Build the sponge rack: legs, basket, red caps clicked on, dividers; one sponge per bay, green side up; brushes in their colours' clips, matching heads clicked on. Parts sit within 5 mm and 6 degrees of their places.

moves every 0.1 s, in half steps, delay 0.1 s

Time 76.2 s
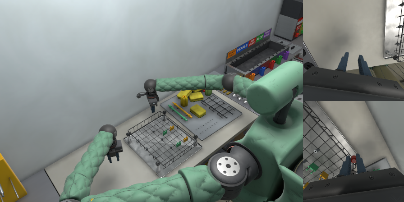C541 R481821585500600500476500597017e610758576 L432799470499600500597501524030e425710347

R431486416499518502500e414508461
R433486417500520500500e415500459
R433484417500520500500
R431482416500518500500
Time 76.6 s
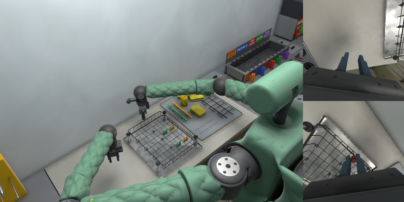C541 R466819567500600500490500599017e595760570 L432799470499600500597501524030e425710347

R433482417502518501500
R432480414502518501500
R434478416499518502500e412492444
R437482421499518502500
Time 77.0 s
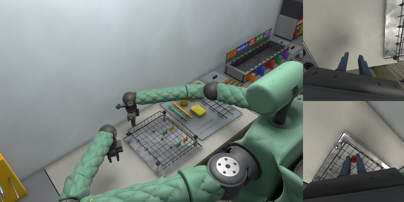C541 R451816549500600500503500600017e580760560 L432799470499600500597501524030e425710347

R458506447500512500500
R481530472500506500500
R498526493
L504496501
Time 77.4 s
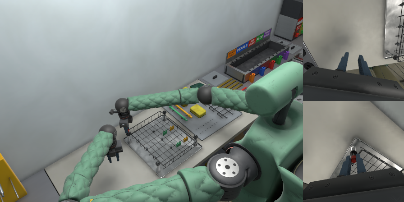C541 R442819539500600500511500599017e570760552 L432799470499600500597501524030e425710348

hold
hold
hold
hold
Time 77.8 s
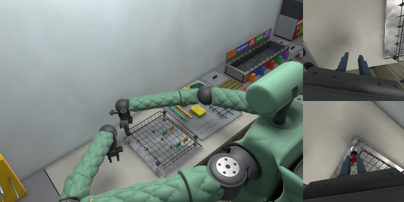C541 R443819539500600500511500599017e570761552 L433799470499600500597501524030e425710347

R502508501
R502518501
R503522500
R503520500
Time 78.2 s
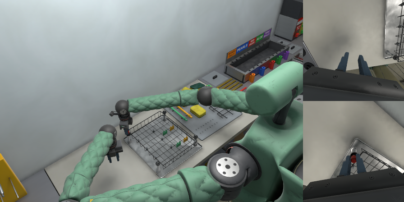C541 R442822539500600500511500599017e569762551 L432799470499600500597501524030e425710347

R503520500
R504522501
R504524501
hold
